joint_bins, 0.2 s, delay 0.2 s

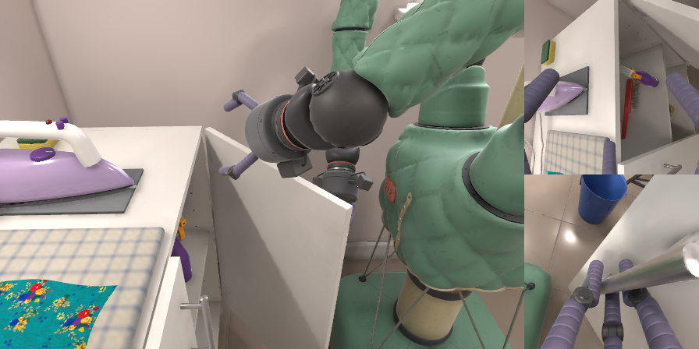R joints -7 11 75 92 112 32 -65, 337 104 663, 15 77 -62, 59 43 68, 19. L joints 16 -3 29 104 60 43 34, 529 164 942, 48 -70 -53, -87 -33 -36, 102. Torso joints 68. Camera 503 668 1223, -1 -83 -56, -100 2 -1

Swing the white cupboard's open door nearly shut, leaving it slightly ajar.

117 143 124 105 143 120 137 0 128 128 128 128 128 128 128 255 128
